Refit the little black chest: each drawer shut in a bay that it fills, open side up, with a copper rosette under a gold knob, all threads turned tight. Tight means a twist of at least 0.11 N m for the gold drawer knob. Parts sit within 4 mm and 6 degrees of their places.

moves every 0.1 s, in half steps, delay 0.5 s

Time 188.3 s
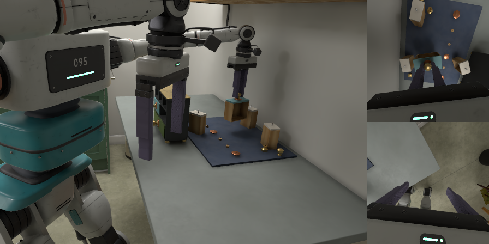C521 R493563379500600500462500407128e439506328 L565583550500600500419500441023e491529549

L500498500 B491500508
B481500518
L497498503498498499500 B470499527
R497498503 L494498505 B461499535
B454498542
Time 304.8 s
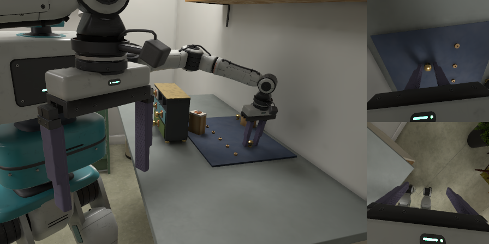C521 R475563340500600500436500423128e409508307 L575622509496599510406500466037e506539525

hold
hold
L500500500498500499475
hold
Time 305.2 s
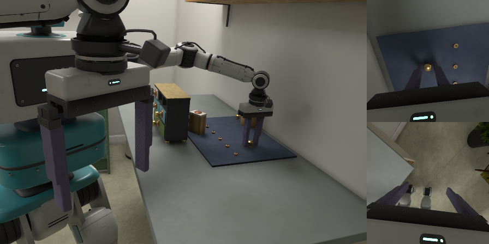C521 R475563340500600500436500423128e409508307 L575622509500600501406500466037e504538526

hold
hold
hold
hold
L500490500
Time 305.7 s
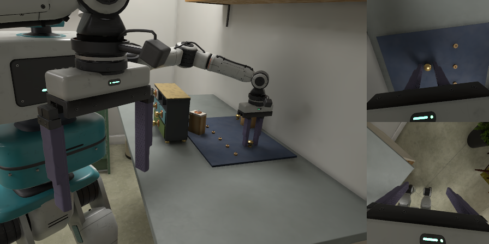C521 R475563340500600500436500423128e409508307 L575622509500600500406500466037e503538527

L500472500
L500446500
L500418500
L486406510502494501500
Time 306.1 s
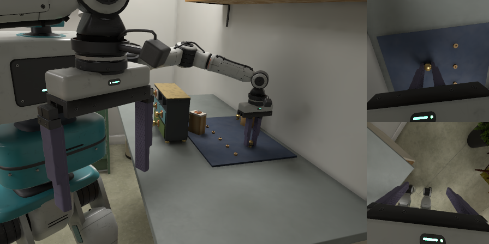C521 R475563340500600500436500423128e409508307 L575622509500600500406500466023e503538527

L464406522502484501500
L437426534499476502500e447496535
L415460550499468502500e421494544
L401488559499462502500
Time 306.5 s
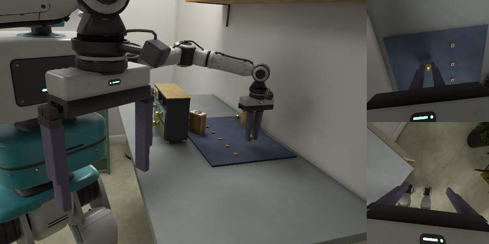C521 R475563340500600500436500423128e409508307 L575610509500600500406500466023e502537528

L397498560499460502500
L396500557499458502500
L396502557499458502500e395498521
L400502556499462502500e400500512
